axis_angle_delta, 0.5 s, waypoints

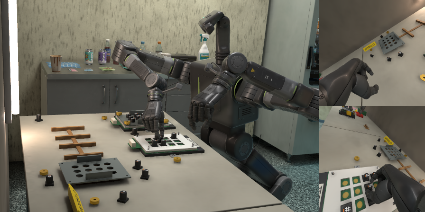R 391 65 49, -16 21 -97, 80 60 -1, 13, tips 16 27 124, 15 66 125, 6 45 62, -10 43 56, -22 42 51. L 452 370 186, 0 -1 -100, -100 0 0, 18, tips 15 -24 124, 15 -71 125, 6 -43 74, -10 -40 66, -21 -39 60. Base. Camera 1280 1332 568, -55 -80 -25, -83 55 6

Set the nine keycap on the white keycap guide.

right position: 4.5 -7.4 2.6; rotation: -0.22 -0.01 -0.98 9.7; gripper: 1.8; thumb: -0.1 -0.3 0.0; index: 0.0 0.4 0.0; middle: 0.0 -0.1 0.8; ring: 0.0 -0.2 0.6; little: 0.0 -0.1 0.7
left position: 0.0 0.0 0.0; rotation: 0.51 -0.85 0.13 0.1; thumb: 0.0 0.0 0.0; index: 0.0 0.1 0.0; middle: 0.0 0.0 0.0; ring: 0.0 0.0 0.0; little: 0.0 0.0 0.0
base: 0.0 0.0 0.0
